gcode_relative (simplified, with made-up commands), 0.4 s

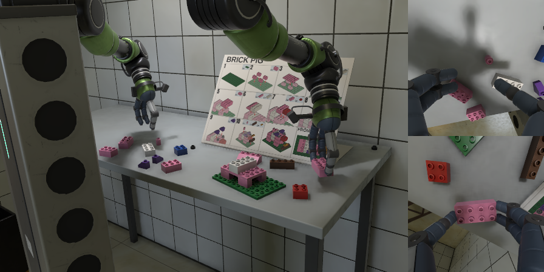R 430 -221 793, 0 1 -100, 59 81 1, 57, tips 0 -37 145, 12 37 147, -12 37 147. L 277 338 803, 0 0 -100, -12 -99 0, 53, tips 0 36 133, 12 -35 134, -12 -34 134. Base. Camera -265 -711 1138, 56 77 -31, 80 -60 -6

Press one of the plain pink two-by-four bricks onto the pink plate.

T1 G91 G1 X-29.4 Y44.6 Z25.8 A0.1 B-0.1 C30.7 S33.5
T2 G91 G1 X0.0 Y0.0 Z0.0 A0.0 B0.0 C0.0 S52.9
